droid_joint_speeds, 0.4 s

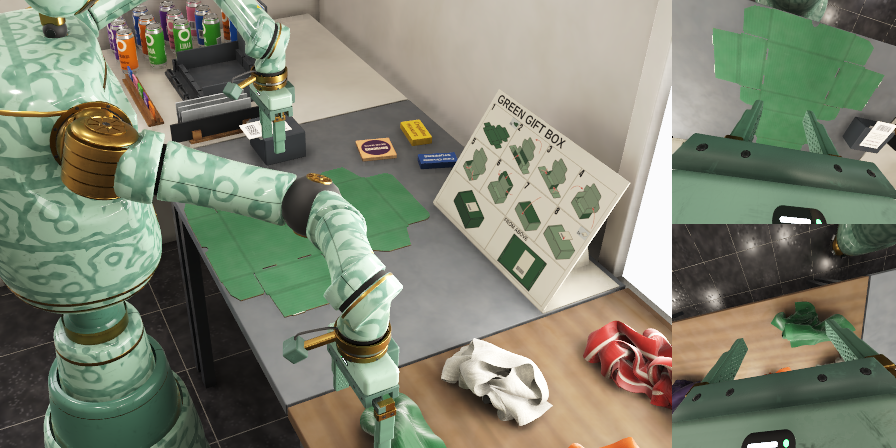R joints 77 21 80 90 58 133 24, 259 -658 1072, 0 0 -100, 0 100 0, 110. L joints 112 16 -111 103 129 -85 105, 411 35 1086, 0 0 -100, 0 100 0, 57. Torso joints 412. Base. Camera -75 -1302 1903, 34 73 -59, 90 -43 -1

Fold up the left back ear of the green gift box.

[0.00, 0.00, 0.00, 0.00, 0.00, 0.00, 0.00, 0.00, -0.15, 0.54, -0.17, 0.33, -0.39, 0.13, -0.18, 1.00, 0.000, 0.000, 0.000, 0.000]
